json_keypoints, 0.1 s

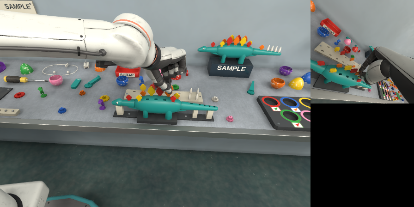R 324 -573 131, 7 -32 -94, 90 -40 20, 0, tips 17 59 174, 23 77 178, 9 64 89, -15 61 79, -31 59 72. Base. Camera -174 -465 491, 75 -10 -65, -12 -99 1
{"arm": {"points": [316.3, -534.0, 244.3, 315.1, -568.8, 129.1, 333.1, -576.7, 133.0], "thumb": [16.9, 59.5, 174.4], "index": [23.2, 77.0, 177.6], "middle": [9.0, 64.3, 89.4], "ring": [-14.7, 61.2, 79.5], "little": [-31.2, 59.3, 72.4]}, "base": [0.0, 0.0, 0.000]}

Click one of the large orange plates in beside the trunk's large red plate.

{"arm": {"points": [316.8, -535.2, 245.0, 315.0, -569.3, 129.5, 333.0, -577.2, 133.3], "thumb": [17.4, 58.8, 174.4], "middle": [8.9, 64.3, 89.2], "ring": [-15.0, 61.7, 79.1], "little": [-30.3, 58.9, 72.3]}}
